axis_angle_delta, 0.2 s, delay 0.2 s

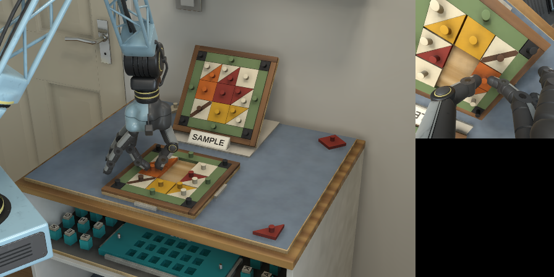R 545 153 54, 0 0 -100, -85 53 0, 10, tips 0 -18 176, 30 109 169, 0 15 178, -30 109 169. Base. Camera -130 -1101 864, 49 73 -47, 82 -57 -2

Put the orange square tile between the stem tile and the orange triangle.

position: 0.0 0.1 -0.2; gripper: 1.5; thumb: 0.0 -0.4 0.0; index: 0.0 -0.1 0.1; middle: 0.0 0.4 0.0; ring: 0.0 0.0 0.0
base: 0.0 0.0 0.0
